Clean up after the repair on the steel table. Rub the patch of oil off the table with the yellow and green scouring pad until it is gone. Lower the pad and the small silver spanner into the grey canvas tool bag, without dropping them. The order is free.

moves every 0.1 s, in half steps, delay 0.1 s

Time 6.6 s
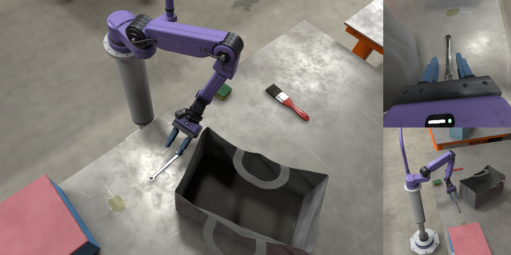C559 R488746370452559435419500559043e529645402

R475546461
R481538469
R487530480
R488526484
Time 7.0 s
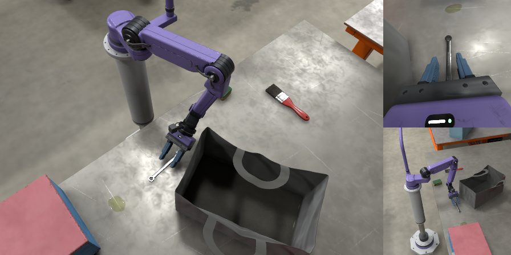C559 R483756363452559435420500559043e523655392

R490524488
R494514492
R498502498
hold
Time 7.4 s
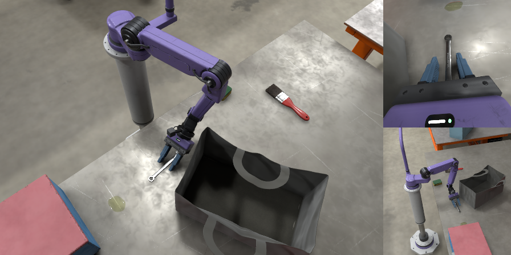C559 R482758361452559435419500559043e522658390

R500500500
hold
hold
R500500500500500500486
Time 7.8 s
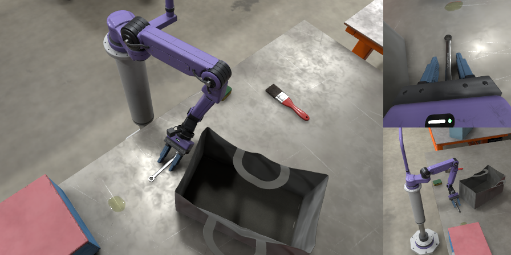C559 R482758361452559435419500559043e521658389

hold
hold
hold
hold
